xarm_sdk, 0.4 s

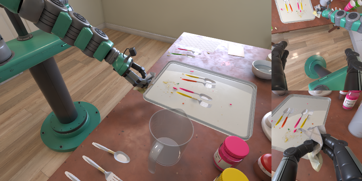R 783 38 874, 75 28 -60, 35 -94 0, 0, tips 0 -4 144, 12 3 146, -12 4 147. L 438 255 1194, 42 -39 -82, -29 -91 28, 126, tips 0 75 145, 12 -74 147, -12 -74 147. Camera 1024 -374 1275, -43 59 -68, 82 57 -2
right.set_servo_cartesian([782.5, 37.7, 874.1, -179.8, -53.4, 20.2])
right.set_gripper_position(0)
right.move_thumb(0.0, -4.3, 143.9)
right.move_index(11.5, 3.1, 146.2)
right.move_middle(-11.5, 4.0, 146.5)
left.set_servo_cartesian([438.2, 254.5, 1194.5, 160.9, -29.7, -7.9])
left.set_gripper_position(850)
left.move_thumb(0.0, 75.1, 145.4)
left.move_index(11.5, -74.1, 146.5)
left.move_middle(-11.5, -74.1, 146.5)

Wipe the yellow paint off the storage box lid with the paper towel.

right.set_servo_cartesian([784.7, 51.7, 871.0, -179.7, -53.4, 20.2])
right.move_thumb(0.0, 8.0, 137.7)
right.move_index(11.5, -8.4, 140.9)
right.move_middle(-11.5, -7.4, 140.4)
left.set_servo_cartesian([438.2, 254.7, 1194.5, 160.9, -29.7, -7.9])
